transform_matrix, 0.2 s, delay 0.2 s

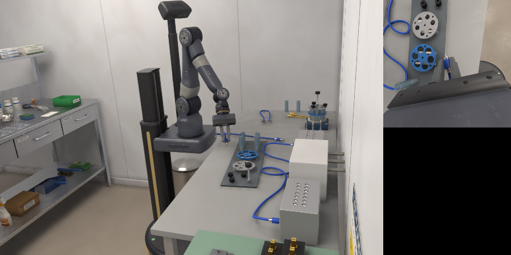R 321 -197 95, 20 -50 -84, -93 -37 -1, 16. Base. Camera 769 -1723 692, -36 88 -31, 93 35 -9
matrix: 0.311 -0.928 0.205 0.321 -0.783 -0.372 -0.498 -0.197 0.539 -0.005 -0.843 0.095; gripper: 0.016
base: 0.000 0.000 0.000

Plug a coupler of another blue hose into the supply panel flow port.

matrix: 0.409 -0.814 0.412 0.393 -0.666 -0.575 -0.475 -0.269 0.624 -0.080 -0.777 0.117; gripper: 0.000
